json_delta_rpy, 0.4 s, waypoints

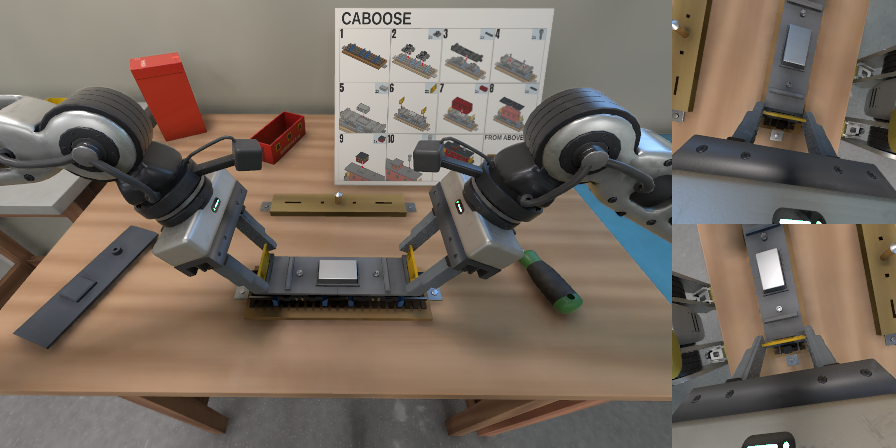R 327 -102 76, 1 44 -90, 100 -1 1, 54. L 330 96 76, 0 -45 -89, -100 2 -1, 54. Base. Head 0 48. Camera 118 0 387, 67 0 -74, 0 -100 0

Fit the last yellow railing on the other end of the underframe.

{"right": {"position": {"x": 0.1, "y": 0.4, "z": -0.3}, "rotation": {"roll": -0.1, "pitch": -0.5, "yaw": 0.0}, "grip": 0.59}, "left": {"position": {"x": 0.0, "y": 0.0, "z": 0.5}, "rotation": {"roll": 0.3, "pitch": 0.0, "yaw": 0.0}, "grip": 0.59}, "base": {"forward": -0.1, "left": 0.0, "turn_left": 0.0}}
